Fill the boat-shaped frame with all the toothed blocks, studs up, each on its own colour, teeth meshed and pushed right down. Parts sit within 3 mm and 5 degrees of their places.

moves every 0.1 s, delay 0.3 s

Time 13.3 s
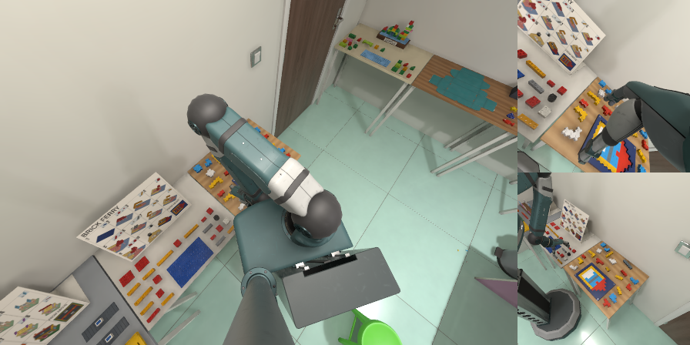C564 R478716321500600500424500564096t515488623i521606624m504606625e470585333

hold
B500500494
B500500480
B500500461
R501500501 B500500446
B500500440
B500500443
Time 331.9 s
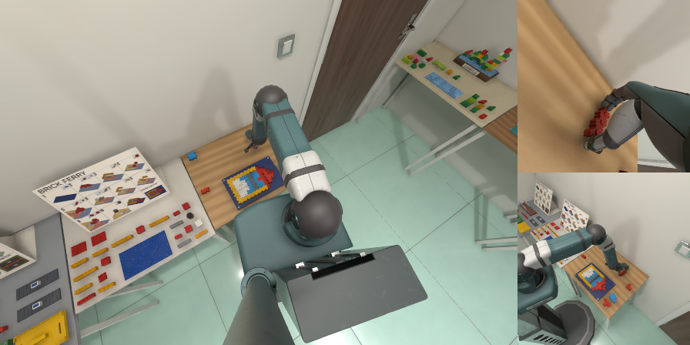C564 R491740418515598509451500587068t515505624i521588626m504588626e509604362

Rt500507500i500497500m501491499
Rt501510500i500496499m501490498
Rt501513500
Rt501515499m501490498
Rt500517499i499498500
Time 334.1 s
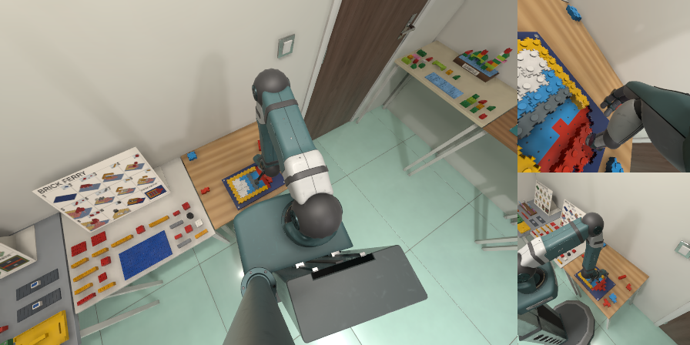C564 R505729364517598510447500585052t515510624i521583625m505571624e507593360

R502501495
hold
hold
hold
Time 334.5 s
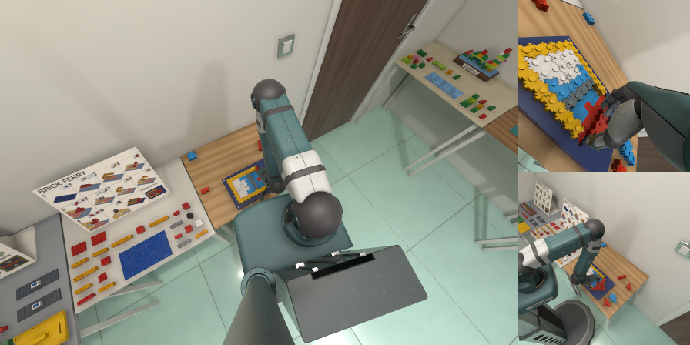C564 R509731352517598510446501584052t515510624i521583625m505571624e507598361

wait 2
R499500510500502501500t500492500i500510500m499521501
R497500522499505502500
R496500540498509504500
R495499554498512506500m500506500
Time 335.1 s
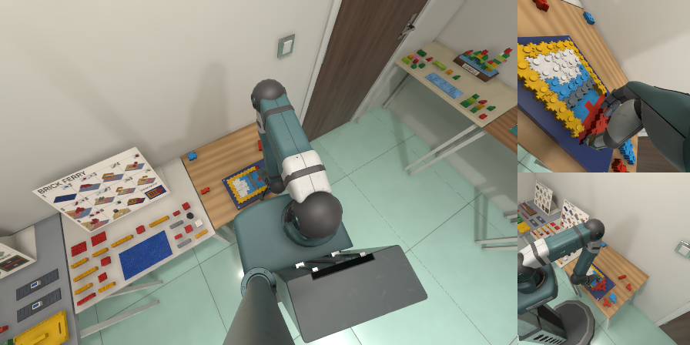C564 R508731354517598510447501585056t515508624i521585625m505575624e507597361

R494499559498513507500
R494499559498513507500
R495499558498512507500
R495499557499512507500
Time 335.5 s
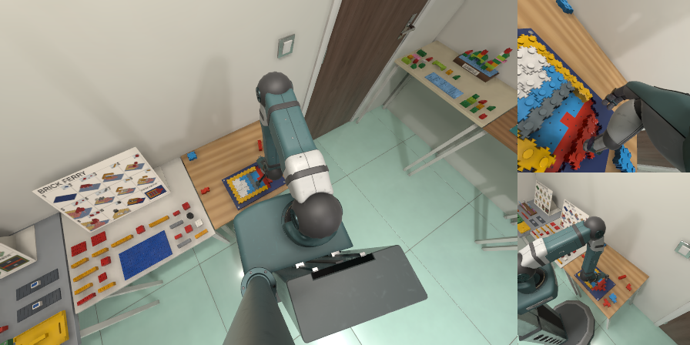C564 R506731373510599504461500592075t515502624i521592625m504592625e511591361

R495499558499512507500
R495499558499511507500
R496499546500509505500
R498499530501506504500
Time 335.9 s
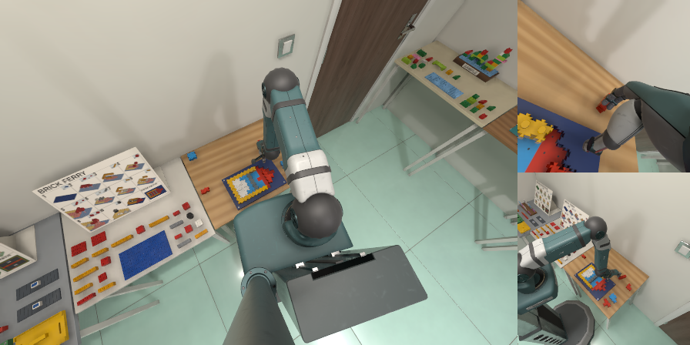C564 R503731398500600501478500597076t515501624i521593625m504592625e515590362

R499499514
R500500504
R500500500500500500500
hold
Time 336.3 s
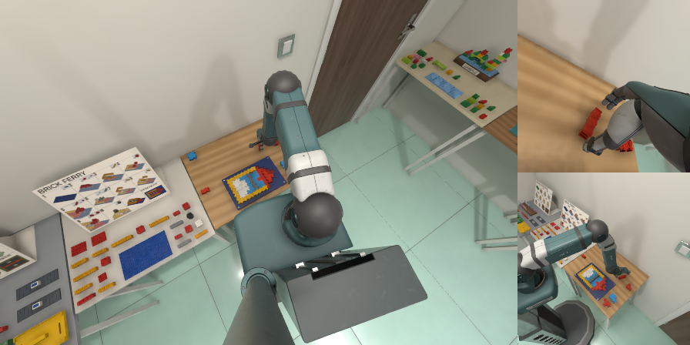C564 R502730412495600501487499599076t515501624i521593625m504592625e516593363

hold
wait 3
R499496503t500499500m500501500
R499493506
R499494505
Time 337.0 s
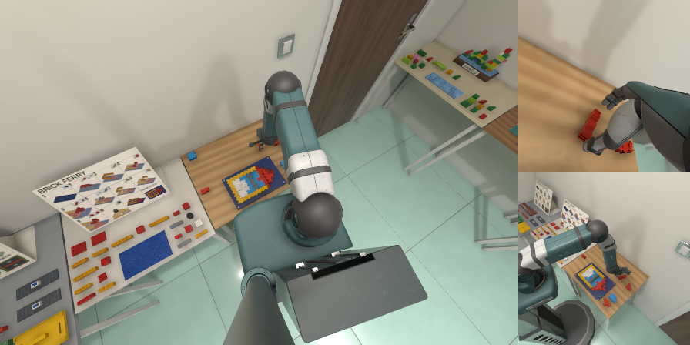C564 R502730412495600501487499599076t515501624i521593625m504592625e516593363

hold
hold
hold
R500503500
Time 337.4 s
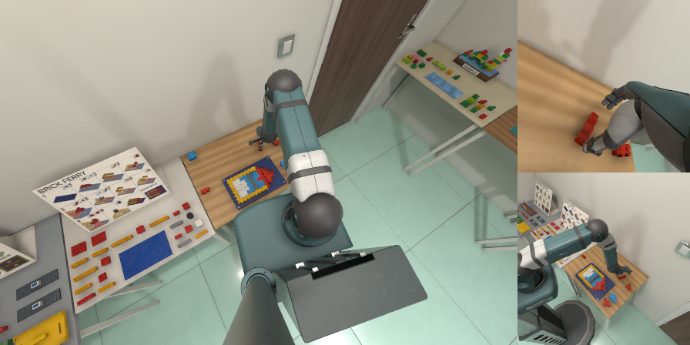C564 R501728414495600500487499599077t515500624i521593625m504593625e516591362

R500506500
R500512500
R500517500
R500519500
R500519500
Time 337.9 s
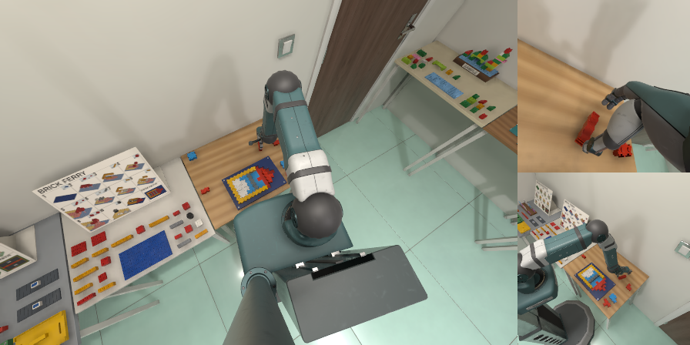C564 R501731414495600500487499599077t515500624i521593625m504593625e516594363

R500515500
R500509500
R500504500
hold
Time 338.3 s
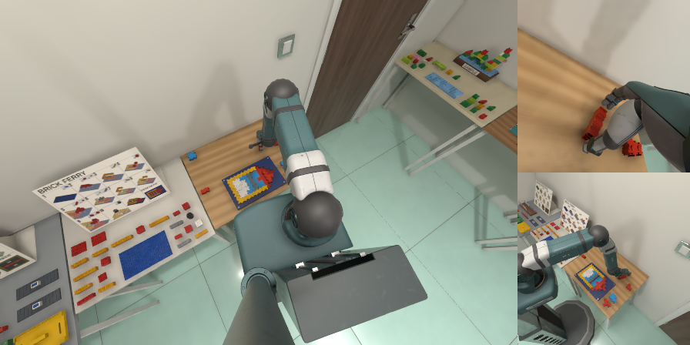C564 R501739414495600500487499599077t515500624i521593625m504593625e516601364

hold
Rt500506500i500493500m500495500
hold
Ri500494500m500495500
Rt500501500i500499500m500495500
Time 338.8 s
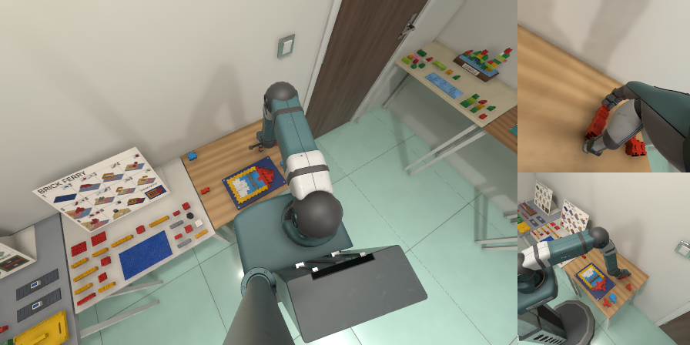C564 R501740414495600501487499599075t515501624i521591625m504592625e516602364

Rm500495500
Rm500495500
Rt500505500i500496500m499500500
Rt501510500i500494500m499500500
Rt501512500i500493500m500499500
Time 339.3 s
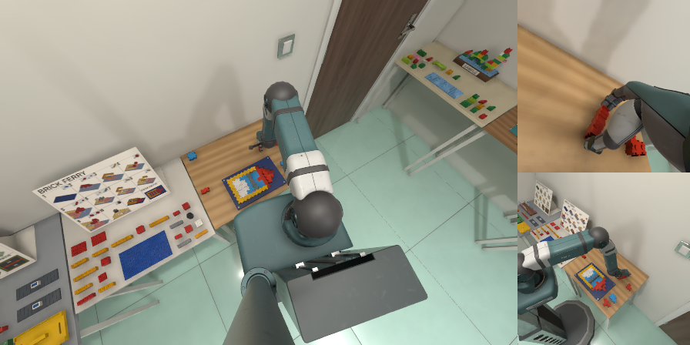C564 R501740414495600501487499599067t515504624i521587625m504586625e516602364

hold
Rt500511500i500492500m501496500
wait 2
R500495500
R500489499
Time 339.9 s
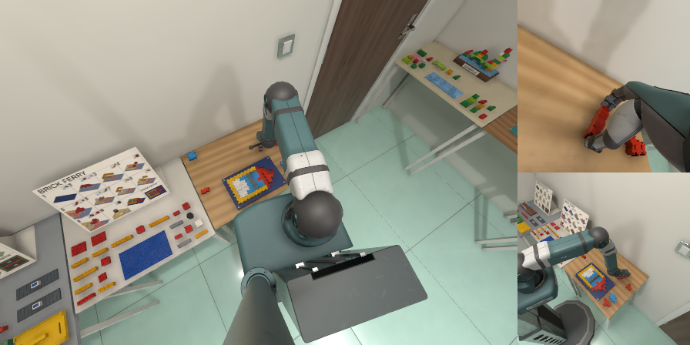C564 R501740414495600500487499599064t515506624i521585625m504586625e516602364

R500481500
R500476500
R500478500
R500485500
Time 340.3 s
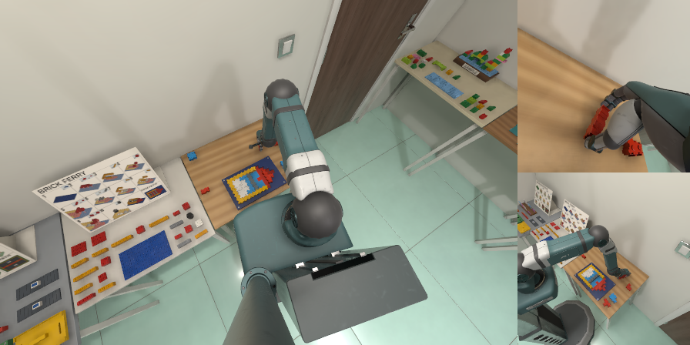C564 R501735414494600501487499599064t515506624i521585625m505586625e516598363

R500492500
hold
hold
hold
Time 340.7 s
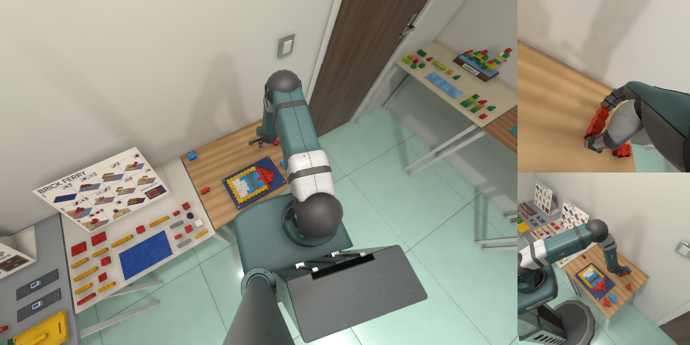C564 R501728414495600501487499599064t515506624i521585625m505586625e516592362

R499500500500496497500
R498500500500491494500
R496500500500483488500
R495501499501477484500
R495501498502474483500
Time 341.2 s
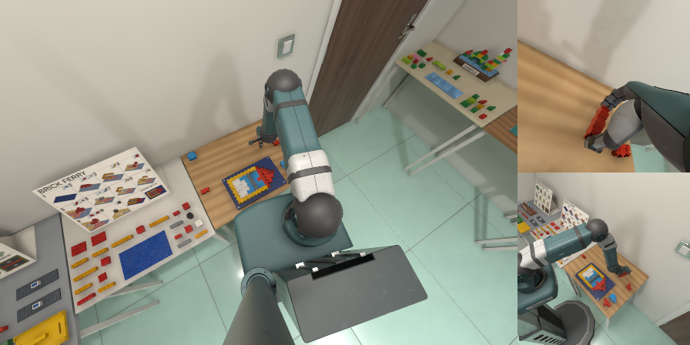C564 R501728414497600500483499599064t515506624i521585625m505586625e516591362

R495501497504474483500
R495500497506472483500
R495501496508471482500
R496502495511471482500
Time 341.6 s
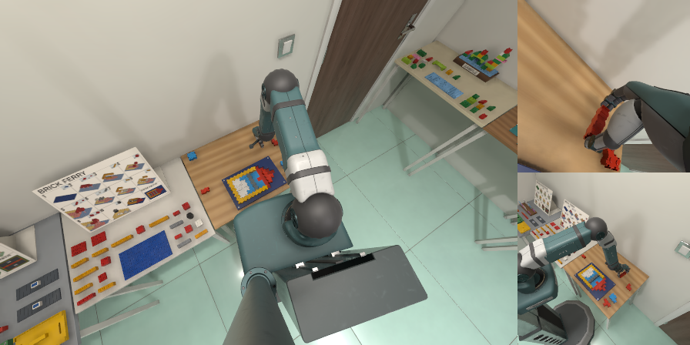C564 R500729413519598505452505588064t515506624i521585625m505586625e513591361

R496503494516471482500
R497505493525469480500
R499507492532469478500
R499506493532475480500
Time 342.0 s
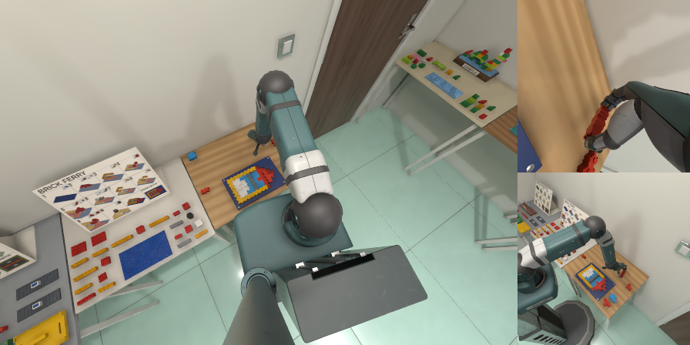C564 R499729413537588530422511562064t515506624i521585625m505586625e510593361

R500505495527484485500
R501503498517492492500
hold
R500499500
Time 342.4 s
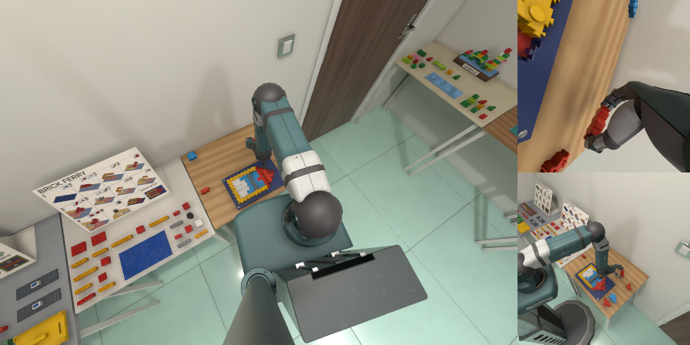C564 R498730411537554576407516534064t515506624i521585625m505586625e506607361

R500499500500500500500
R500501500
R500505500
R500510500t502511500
